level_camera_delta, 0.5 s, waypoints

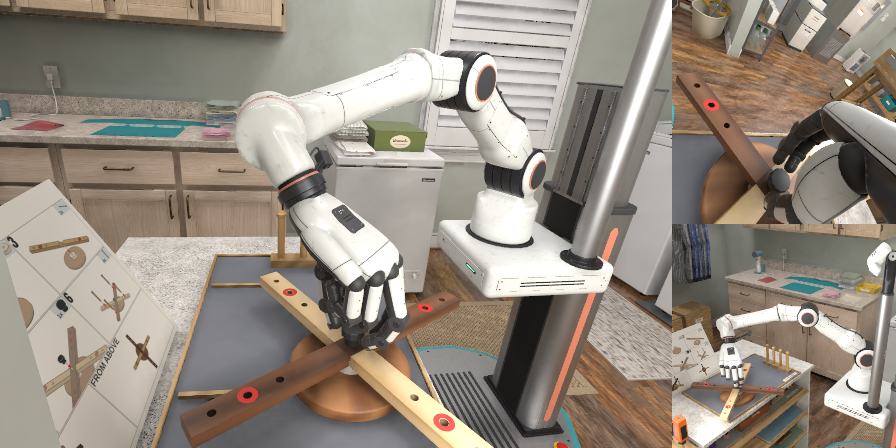R 47 349 467, 0 100 0, 87 0 -50, 39, tips 21 36 176, 33 97 178, 9 97 178, -14 57 94, -31 56 84. Camera 448, 2 39 92, 100 -6 0

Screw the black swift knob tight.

R502500502500500500489t500501500i500492500m500490500r500500499l500500500
